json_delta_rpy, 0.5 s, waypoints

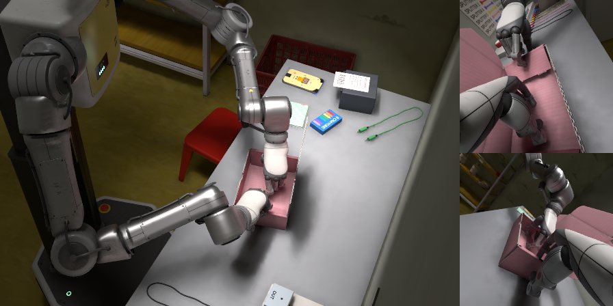R 564 -164 893, 26 28 -92, 25 91 34, 18, tips 16 29 122, 17 78 124, 6 47 77, -11 43 68. L 573 -20 861, -4 16 -99, -27 95 16, 18, tips 16 -27 122, 17 -75 124, 7 -47 80, -11 -44 71. Base. Camera 620 -1074 2152, -10 66 -74, 98 19 3

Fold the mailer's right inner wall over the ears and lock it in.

{"right": {"position": {"x": 0.4, "y": -15.3, "z": -5.3}, "rotation": {"roll": -4.9, "pitch": 1.6, "yaw": -0.3}, "grip": 0.19, "thumb": {"thumb_x": -0.9, "thumb_y": -3.6, "thumb_z": 1.0}, "index": {"index_x": 0.0, "index_y": -4.0, "index_z": -1.4}, "middle": {"middle_x": 0.0, "middle_y": 0.1, "middle_z": 2.6}, "ring": {"ring_x": 0.0, "ring_y": 0.0, "ring_z": 2.6}}, "left": {"position": {"x": -2.5, "y": 5.9, "z": -13.3}, "rotation": {"roll": 1.5, "pitch": 0.6, "yaw": 0.0}, "grip": 0.20, "thumb": {"thumb_x": 0.0, "thumb_y": -0.5, "thumb_z": 0.1}, "index": {"index_x": -1.0, "index_y": -3.7, "index_z": 4.2}, "middle": {"middle_x": 0.2, "middle_y": 0.1, "middle_z": 0.1}, "ring": {"ring_x": 0.0, "ring_y": 0.1, "ring_z": -0.2}}, "base": {"forward": 0.1, "left": 0.0, "turn_left": 0.0}}
